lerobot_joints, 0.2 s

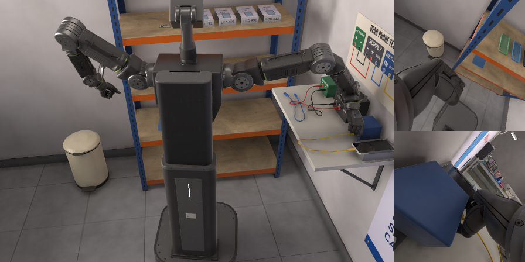R joints 1 109 -67 75 -74 68 -45, 89 -717 28, -6 3 -100, -97 -23 5, 4, tips 15 28 90, 15 50 92, 5 37 53, -9 36 47, -18 35 43. L joints 14 136 -72 134 31 17 152, 273 395 113, 25 -78 -57, -53 -60 60, 0, tips 18 -37 68, 15 -40 105, 5 -37 63, -8 -33 56, -19 -32 50. Torso joints 713. Base. Camera -1220 -173 1026, 79 10 -60, 9 -99 -4
{"right_j1.pos": 1.5, "right_j2.pos": 109.4, "right_j3.pos": -67.2, "right_j4.pos": 75.1, "right_j5.pos": -74.5, "right_j6.pos": 67.7, "right_j7.pos": -44.7, "right_grip.pos": 4, "right_thumb_x.pos": 14.6, "right_thumb_y.pos": 27.7, "right_thumb_z.pos": 89.7, "right_index_x.pos": 15.0, "right_index_y.pos": 50.2, "right_index_z.pos": 91.9, "right_middle_x.pos": 5.2, "right_middle_y.pos": 37.4, "right_middle_z.pos": 52.6, "right_ring_x.pos": -9.0, "right_ring_y.pos": 36.2, "right_ring_z.pos": 46.7, "right_little_x.pos": -18.5, "right_little_y.pos": 35.0, "right_little_z.pos": 43.0, "left_j1.pos": 13.9, "left_j2.pos": 136.3, "left_j3.pos": -71.8, "left_j4.pos": 134.0, "left_j5.pos": 31.1, "left_j6.pos": 16.8, "left_j7.pos": 152.3, "left_grip.pos": 0, "left_thumb_x.pos": 17.9, "left_thumb_y.pos": -37.2, "left_thumb_z.pos": 67.8, "left_index_x.pos": 14.8, "left_index_y.pos": -40.1, "left_index_z.pos": 104.6, "left_middle_x.pos": 5.0, "left_middle_y.pos": -36.8, "left_middle_z.pos": 62.7, "left_ring_x.pos": -8.2, "left_ring_y.pos": -33.4, "left_ring_z.pos": 55.6, "left_little_x.pos": -19.1, "left_little_y.pos": -32.3, "left_little_z.pos": 50.2, "t1.pos": 713.1, "forward.pos": 0.0, "left.pos": 0.0, "turn_left.pos": 0.0}

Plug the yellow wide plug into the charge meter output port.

{"right_j1.pos": 0.9, "right_j2.pos": 107.1, "right_j3.pos": -65.1, "right_j4.pos": 70.0, "right_j5.pos": -71.6, "right_j6.pos": 72.3, "right_j7.pos": -42.3, "right_grip.pos": 0, "right_thumb_x.pos": 19.7, "right_thumb_y.pos": 48.0, "right_thumb_z.pos": 78.0, "right_index_x.pos": 20.0, "right_index_y.pos": 30.1, "right_index_z.pos": 76.6, "right_middle_x.pos": 5.2, "right_middle_y.pos": 37.5, "right_middle_z.pos": 52.5, "right_ring_x.pos": -8.7, "right_ring_y.pos": 36.0, "right_ring_z.pos": 46.7, "right_little_x.pos": -18.1, "right_little_y.pos": 35.0, "right_little_z.pos": 43.1, "left_j1.pos": 14.0, "left_j2.pos": 136.3, "left_j3.pos": -71.8, "left_j4.pos": 134.2, "left_j5.pos": 31.2, "left_j6.pos": 16.5, "left_j7.pos": 152.2, "left_grip.pos": 0, "left_thumb_x.pos": 17.9, "left_thumb_y.pos": -37.3, "left_thumb_z.pos": 67.9, "left_index_x.pos": 14.8, "left_index_y.pos": -39.9, "left_index_z.pos": 104.8, "left_middle_x.pos": 5.0, "left_middle_y.pos": -36.6, "left_middle_z.pos": 62.8, "left_ring_x.pos": -8.2, "left_ring_y.pos": -33.5, "left_ring_z.pos": 55.9, "left_little_x.pos": -18.9, "left_little_y.pos": -32.3, "left_little_z.pos": 51.0, "t1.pos": 713.4, "forward.pos": 0.0, "left.pos": 0.0, "turn_left.pos": 0.0}
